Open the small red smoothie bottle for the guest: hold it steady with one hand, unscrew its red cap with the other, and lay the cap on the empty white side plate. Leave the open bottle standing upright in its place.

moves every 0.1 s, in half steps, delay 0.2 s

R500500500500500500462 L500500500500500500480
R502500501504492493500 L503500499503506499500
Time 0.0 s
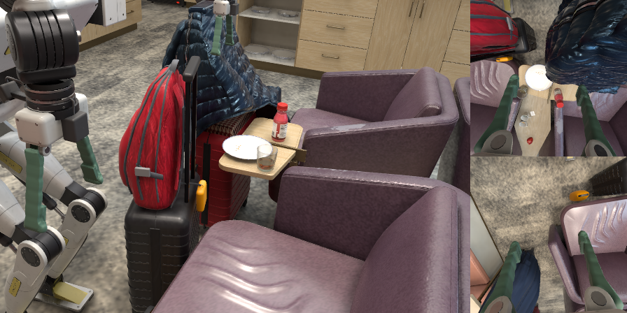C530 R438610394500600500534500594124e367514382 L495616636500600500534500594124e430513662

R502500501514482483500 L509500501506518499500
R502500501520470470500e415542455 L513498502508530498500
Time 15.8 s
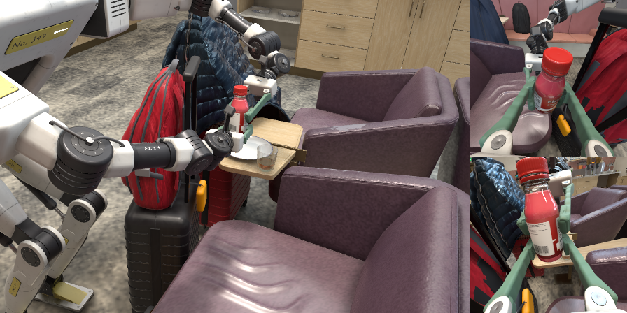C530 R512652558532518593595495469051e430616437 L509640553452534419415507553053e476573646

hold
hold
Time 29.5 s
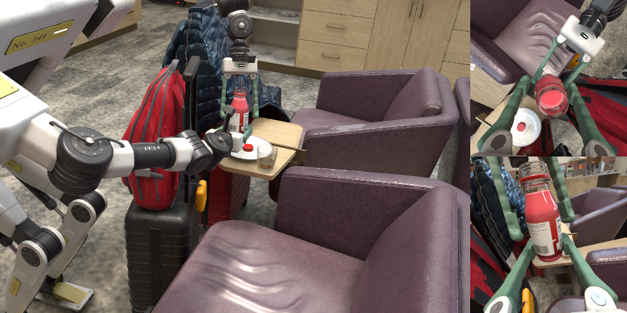C530 R512652557532518593595495469051e430616437 L511642554505591460401500487082e469524635

L499500502498500499500
hold
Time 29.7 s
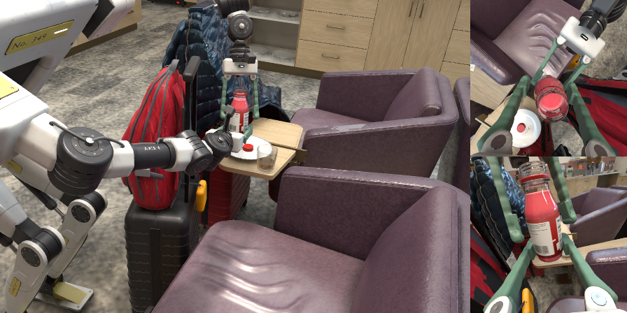C530 R512652557532518593595495469051e430616437 L511642554505591459401500487082e470525634

L500500500500500500460
L500500500500500500460
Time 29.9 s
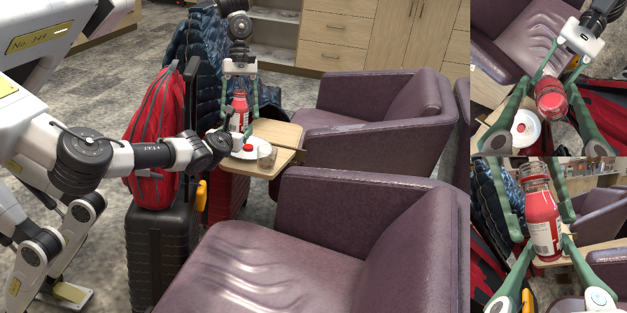C530 R512652557532518593595495469051e430616437 L511642554505591459401500487082e469525634

L500500500500500500460
L500500500500500500460
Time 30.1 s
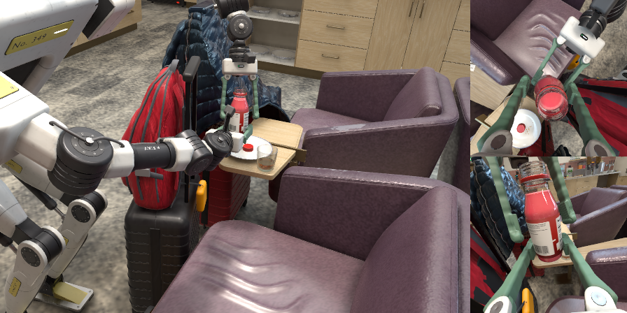C530 R512652557532518593595495469051e430616437 L511642554505591459401500487082e469525634

L500500500500500500460
L500500500500500500460
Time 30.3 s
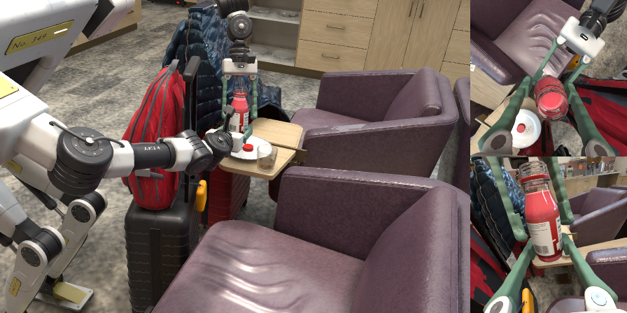C530 R512652558532518593595495469051e430616437 L511642554505591459401500487064e469525635

L500498500500500500490
L500498500500500500490
